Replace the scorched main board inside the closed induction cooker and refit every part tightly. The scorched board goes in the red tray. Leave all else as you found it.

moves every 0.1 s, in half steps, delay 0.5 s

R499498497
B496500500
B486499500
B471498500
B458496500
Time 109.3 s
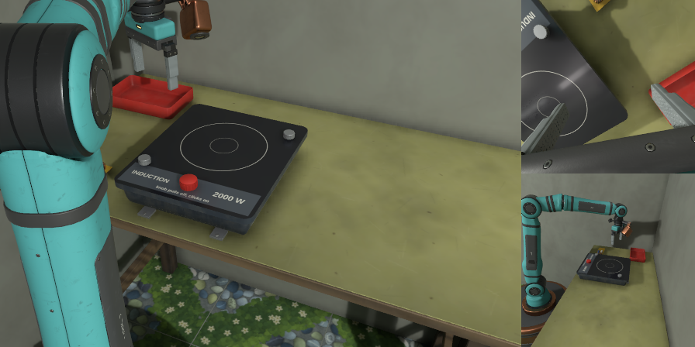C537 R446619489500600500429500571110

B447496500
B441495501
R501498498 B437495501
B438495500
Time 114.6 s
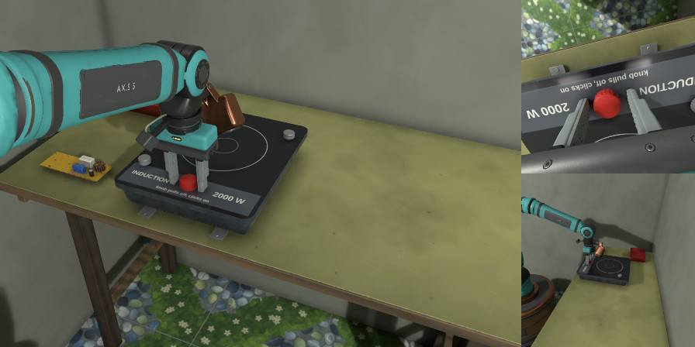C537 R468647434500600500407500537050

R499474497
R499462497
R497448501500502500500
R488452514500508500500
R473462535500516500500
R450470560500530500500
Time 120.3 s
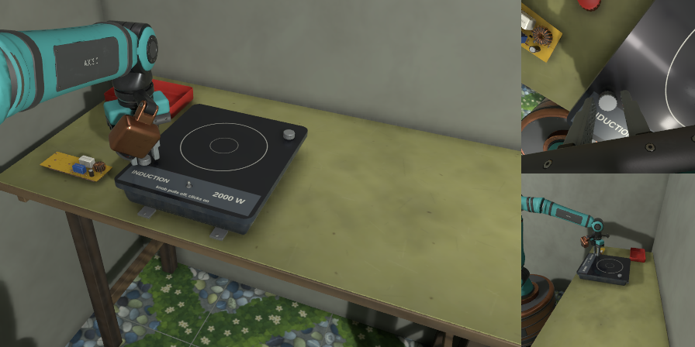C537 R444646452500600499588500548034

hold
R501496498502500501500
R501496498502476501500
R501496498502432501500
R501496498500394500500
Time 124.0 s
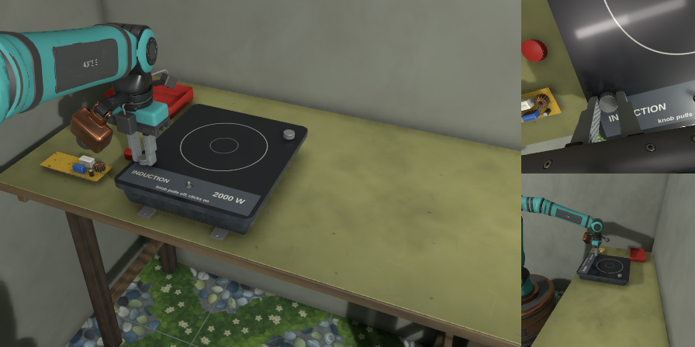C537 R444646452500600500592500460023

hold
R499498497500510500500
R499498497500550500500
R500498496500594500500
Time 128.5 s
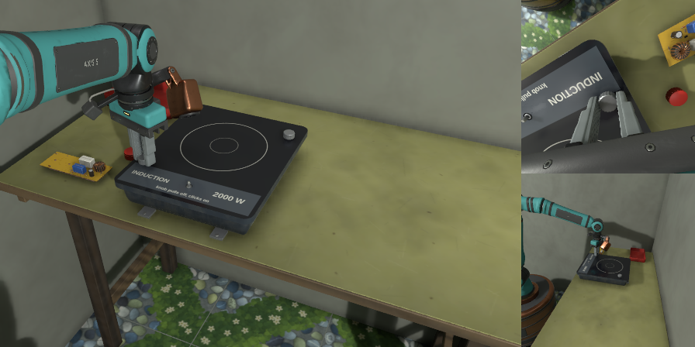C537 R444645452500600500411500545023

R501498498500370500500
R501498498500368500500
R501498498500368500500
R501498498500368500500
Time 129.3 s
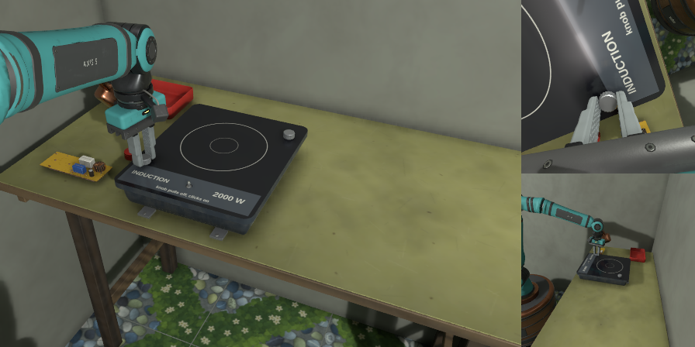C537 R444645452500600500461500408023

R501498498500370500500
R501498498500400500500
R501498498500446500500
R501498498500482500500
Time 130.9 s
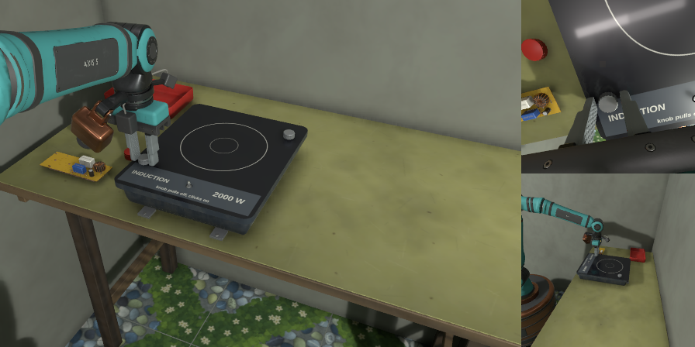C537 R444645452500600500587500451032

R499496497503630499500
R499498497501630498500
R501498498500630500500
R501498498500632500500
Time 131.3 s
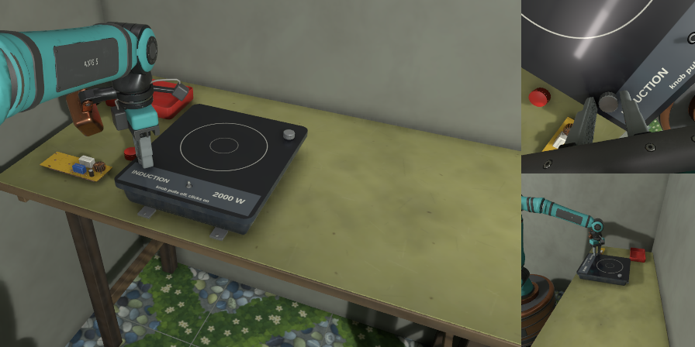C537 R444646452500600499537499407032

R501496498502632501500
R499496497501632498500
R499496497501630498500
R499498497501630498500
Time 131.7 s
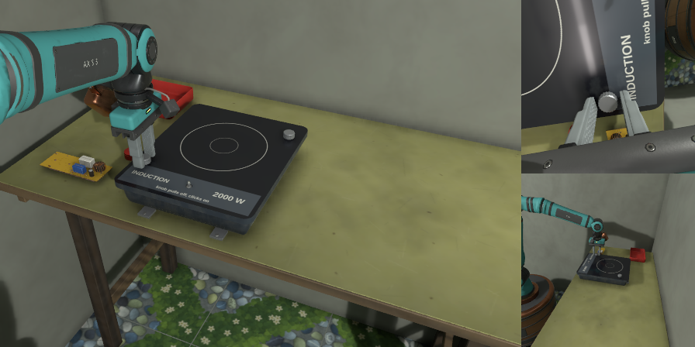C537 R444645452500600500458500409032

R501498498502630501500
R501496498502632501500
R501496498500632500500
R499496497500632500500
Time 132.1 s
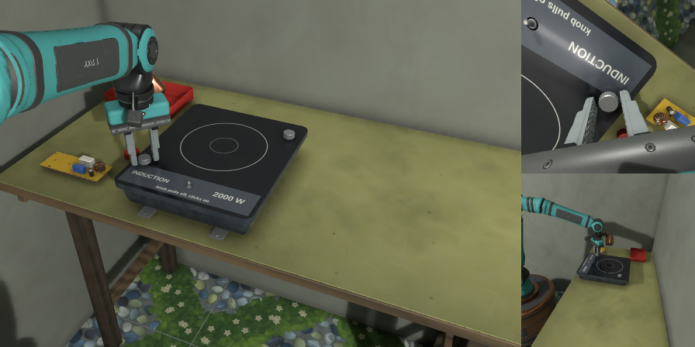C537 R444645452500600500405500469032

R499498497500630500500
R499498497500630500500
R501498498500630500500
R501496498500632500500
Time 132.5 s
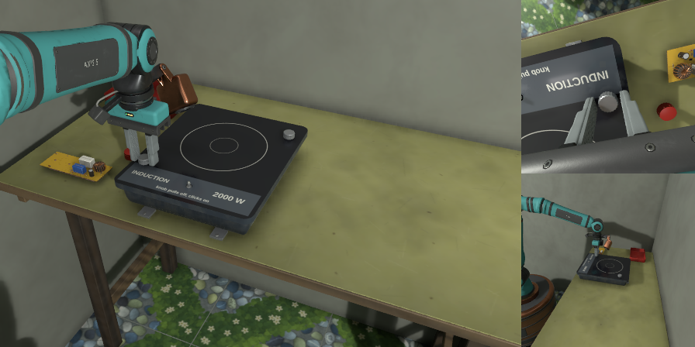C537 R444645452500600500412500548032

R501496498500632500500
R499496497500608500468
R499498497498562499500
R499498497498524499500
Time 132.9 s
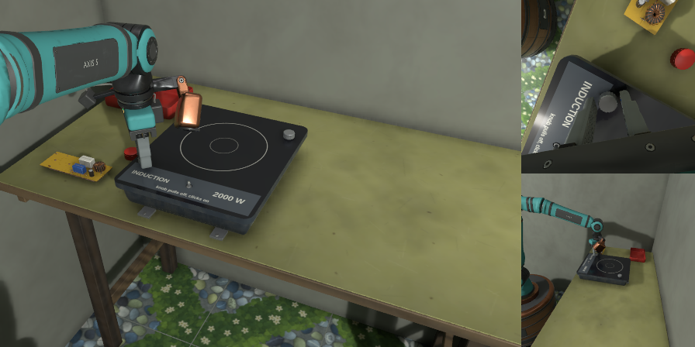C537 R444645452500600500474500597032

R501498498
R501498498500476500500
R501498498500432500500
R501498498500392500500
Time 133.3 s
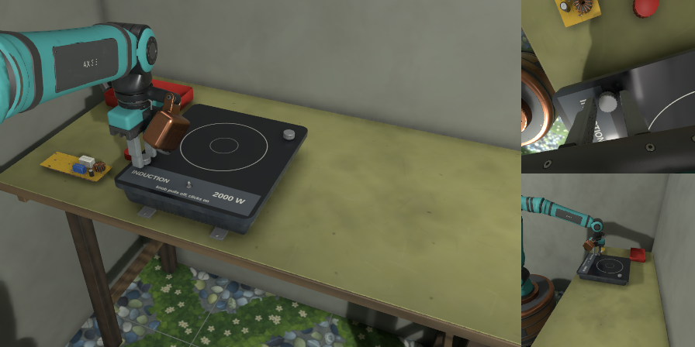C537 R444645452500600500555500583024

R501498498500374500500
R501498498500368500500
R501498498500368500500
R501498498500368500500
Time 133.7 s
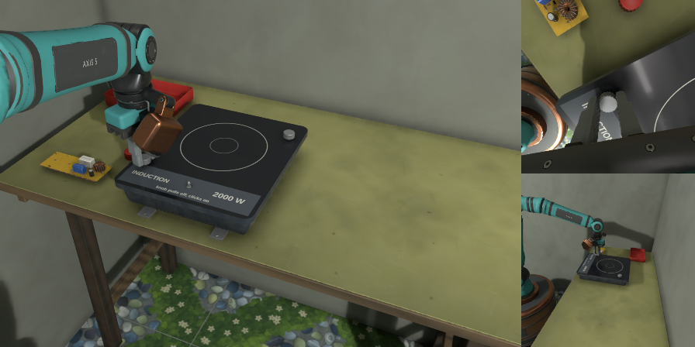C537 R444645452501600500553500585023

R501498498500368500500
R501498498500368500500
R501498498500368500500
R501498498500368500500
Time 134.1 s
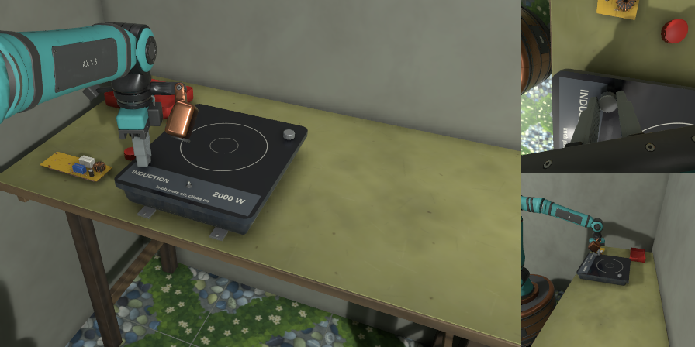C537 R444645452500600500479500598023

R501498498500368500500
R501498498500370500500
R501498498500370500500
R501498498500368500500
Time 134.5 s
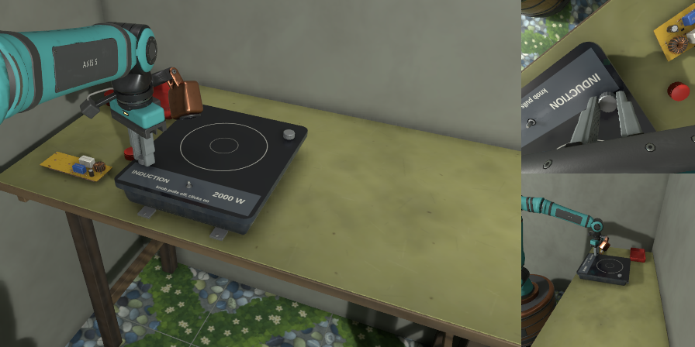C537 R444645452500600500420500560023

R501498498500368500500
R501498498500368500500
R501498498500370500500
R501498498500368500500
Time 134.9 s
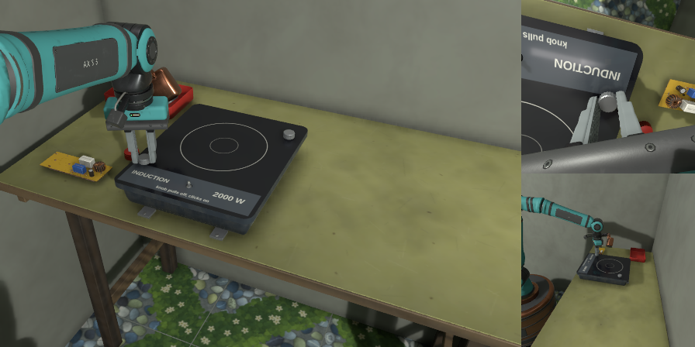C537 R444645452500600500404500474023

R501498498500368500500
R501498498500368500500
R501498498500370500500
R501498498500370500500
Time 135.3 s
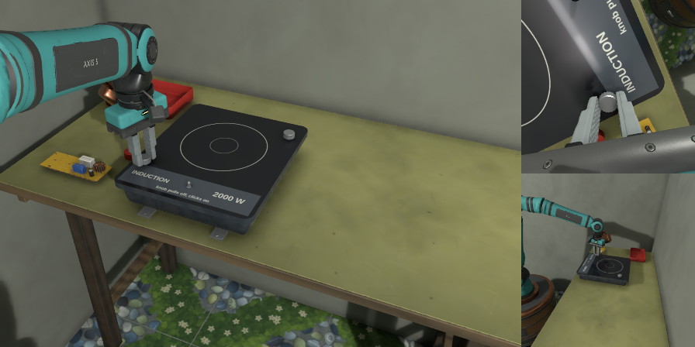C537 R444645452500600500445500417023

R499498497500370500500
R499498497500386500500
R501498498500426500500
hold
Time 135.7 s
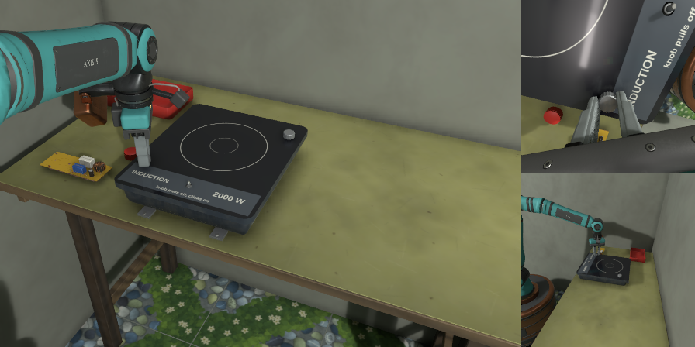C537 R444645452500600500523500403023

hold
hold
R501498498500500500510
R501498498500500500509
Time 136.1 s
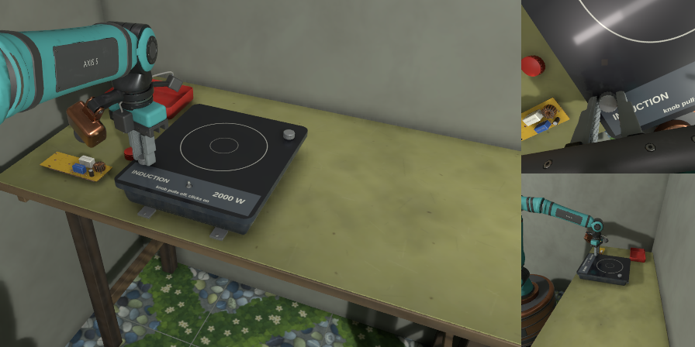C537 R444645452500600500589500454023

hold
hold
R500496496500504500500
R499496497500538500500
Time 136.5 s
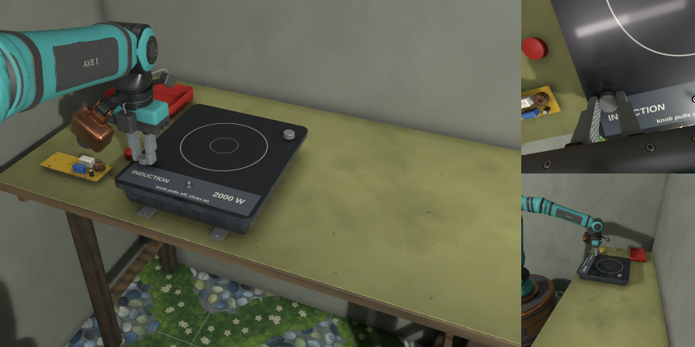C537 R444645452500600500592500461023

R499496497500582500500
R499498497501616498500
R501498498501628498500
R501498496502630501500
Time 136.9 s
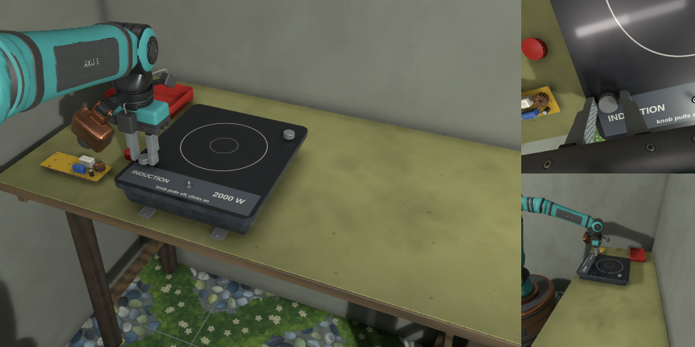C537 R444645452500600500592500461032

R501496498502630501500
R500496496502632501500
R499496497500632500500
R499498497500632500500
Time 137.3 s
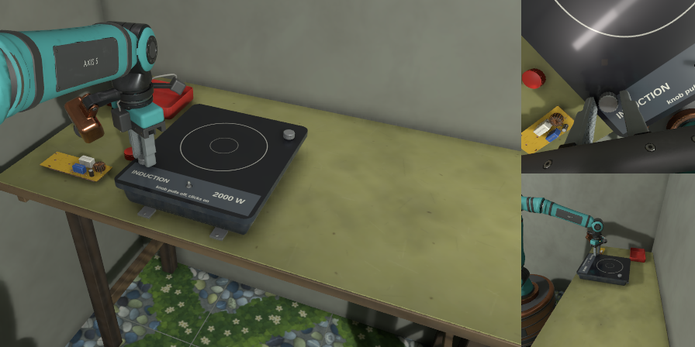C537 R444645452501600499553499415032

R501498498500630500500
R501498498501630498500
R501496498503630499500
R499496497503632499500
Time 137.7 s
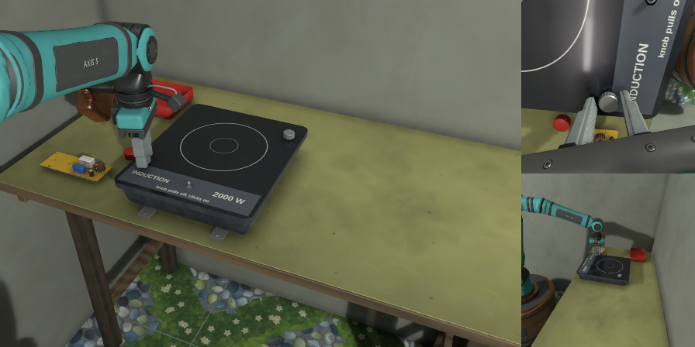C537 R444645452500600500485500401032

R500496496502632501500
R499498497500632500500
R501498498500630500500
R501498498500630500500
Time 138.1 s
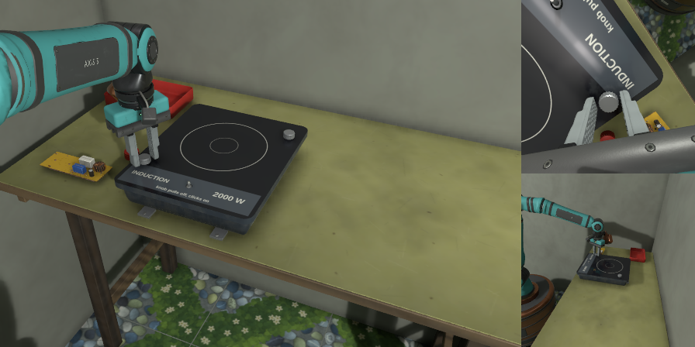C537 R444645452500600500412500452032

R499496497500630500500
R499496497500632500500
R499496497500632500500
R501498498500632500500
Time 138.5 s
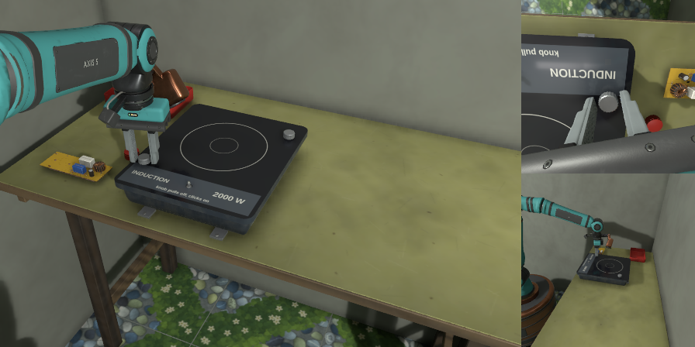C537 R444645452500600500405500531032

R501498498500630500500
R501498498500630500500
R499496497498630499468
R499496497498602499500
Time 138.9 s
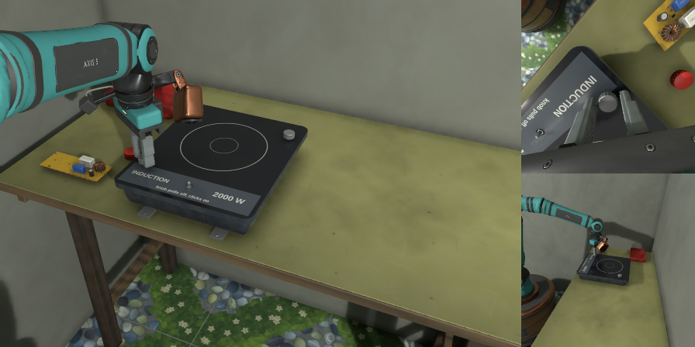C537 R444645452500600500458500591032

R501496498500560500500
hold
hold
R501496498500470500500
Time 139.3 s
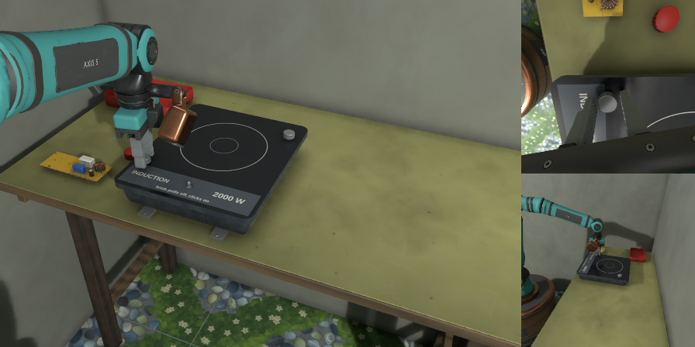C537 R444645452500600500537500593024

R501496498500426500500
R501496498500388500500
R501496498500372500500
R501496498500370500500
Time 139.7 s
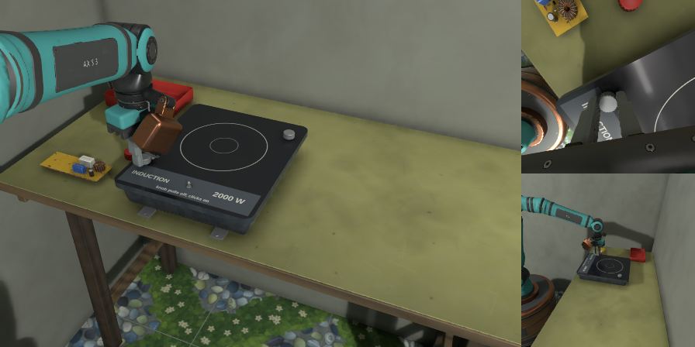C537 R444645452500600500560500580023

R501496498500370500500
R499496497500370500500
R499496497500368500500
R501496498500368500500
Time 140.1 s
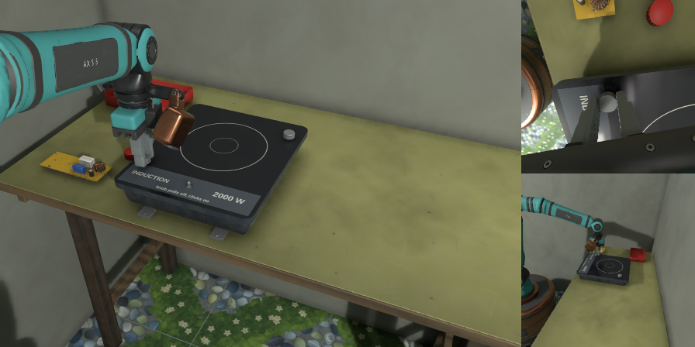C537 R444645452500600500507500600023

R501496498500368500500
R501496498500370500500
R501496498500370500500
R501496498500370500500
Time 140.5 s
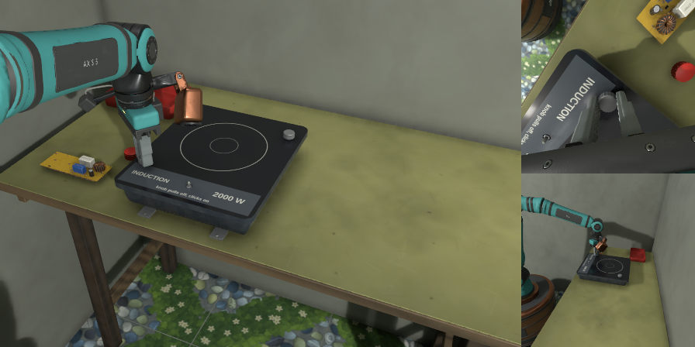C537 R444645452500600500433500574023

R501496498500368500500
R501496498500368500500
R501496498500368500500
R501496498500368500500
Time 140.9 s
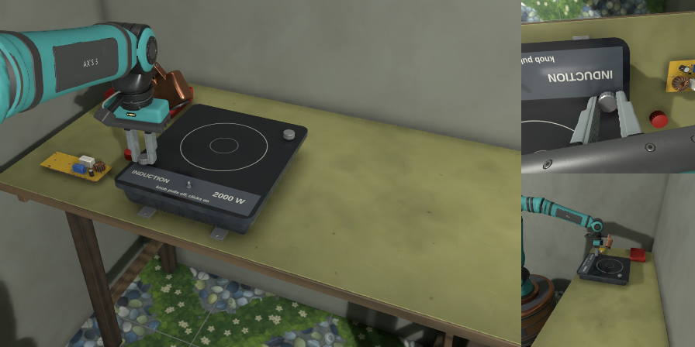C537 R444645452500600500400500502023

R501496498500370500500
R501496498500370500500
R501494498500370500500
R501494498500368500500
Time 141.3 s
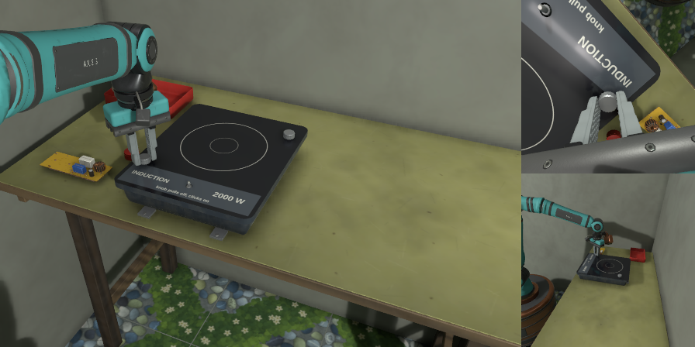C537 R444645452500600500430500428023

R501492498500368500500
R501492498500368500500
R501490498500368500500
R501492498500390500500
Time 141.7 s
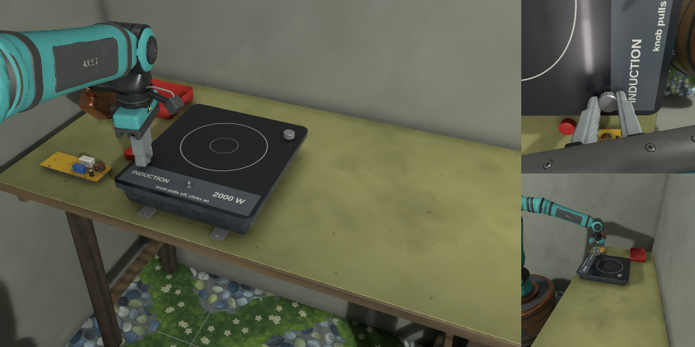C537 R444645452500600500504500400023

R501496498500432500500
hold
hold
hold
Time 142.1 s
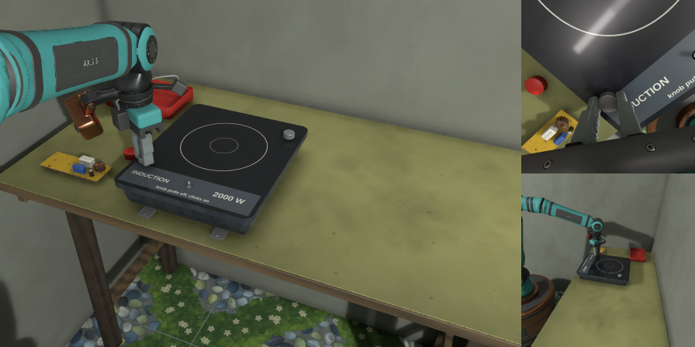C537 R444645452500600500569500428023

R499484497
R501470498
R505456498500504500500
R517452500497510501500
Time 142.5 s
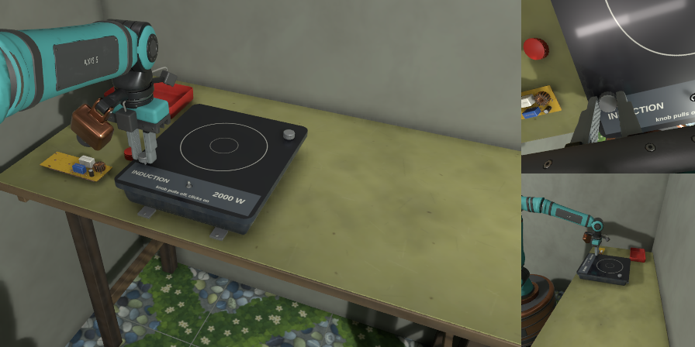C537 R444644452500600500592500461023

R545454507492518503500
R574462515489528506500
R600474520484538509500
R611486523482546512500
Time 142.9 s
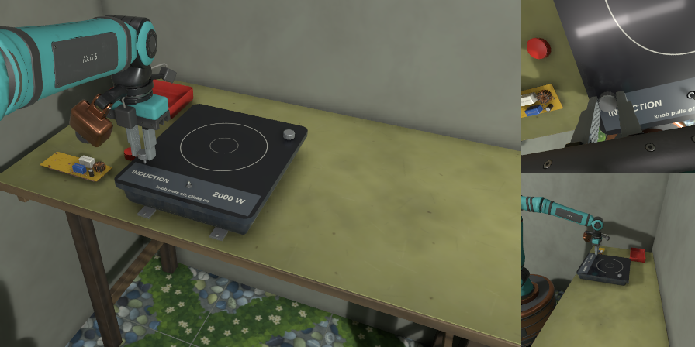C537 R444641452500600500592500460023

R617492525481552516500
R617496525480556518500
R616496527481560520500
R614496528482562523500
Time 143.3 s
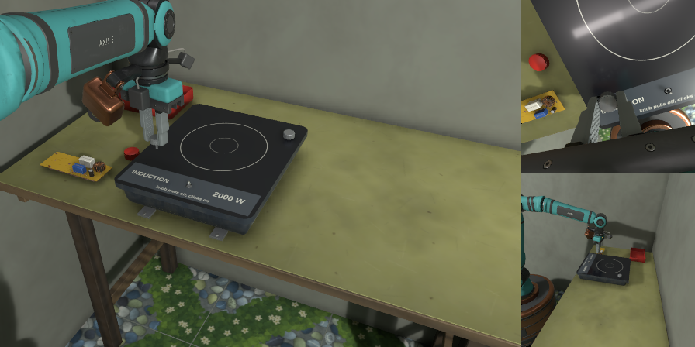C537 R453634454497600495586500449023

R614494528485566526500
R615494531488568530500
R614494533491570533500
R615494535493570534500
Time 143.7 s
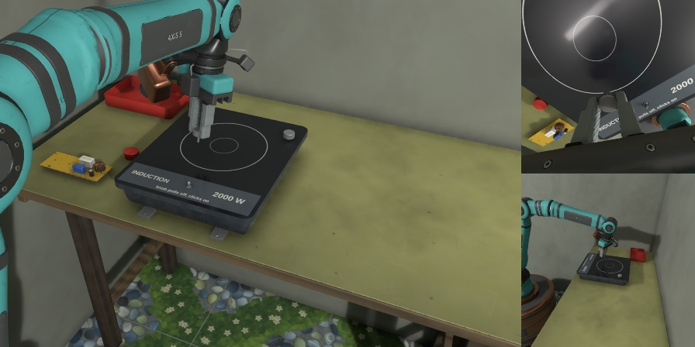C537 R474633459483598486565500424023

R614494537497570533500
R616492538502570533500
R617492541506568533500
R619492541509566532500
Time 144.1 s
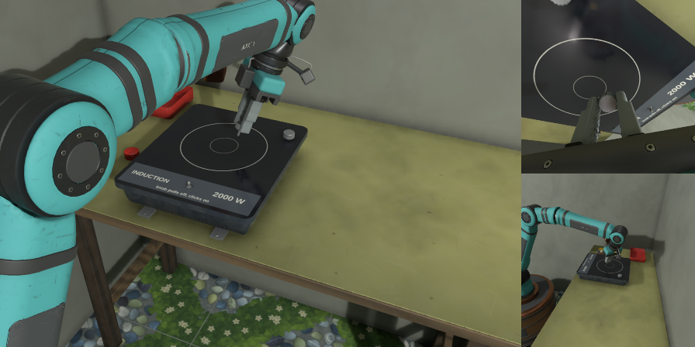C537 R497632465458590490524500403023

R618498543512564529500
R617508542513562527500
R605534538514560523500
R591562532515556521500
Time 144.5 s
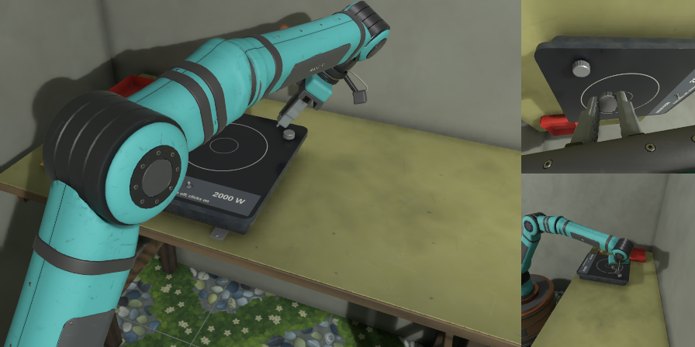C537 R515632472442581508485500401023

R561590525517550517500
R535604516516542513500
R513602510512532507500
R503588503507522503500
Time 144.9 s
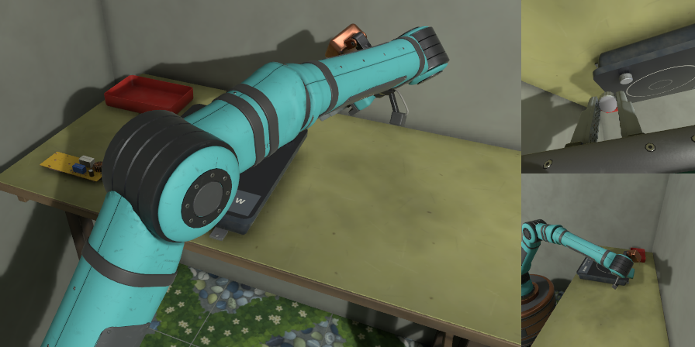C537 R539633480438567541445499417023

R497562501504512501500
R498542499
R498520499
R498508499
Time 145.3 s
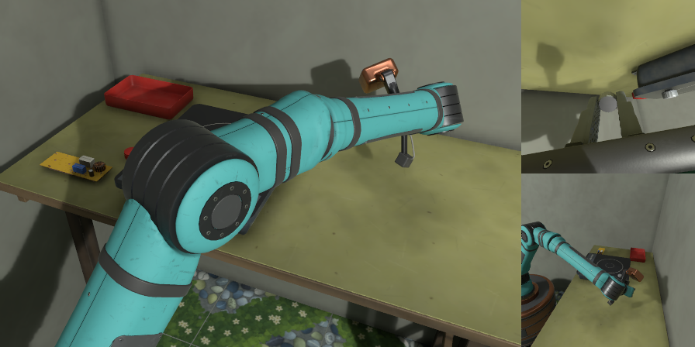C537 R548651483446556563424500435023

hold
hold
hold
hold
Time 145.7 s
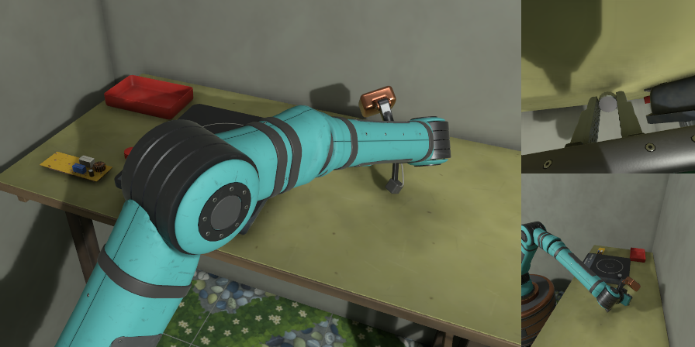C537 R548660484449554566421500439023

hold
R496496500
hold
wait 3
R501498498500500500513
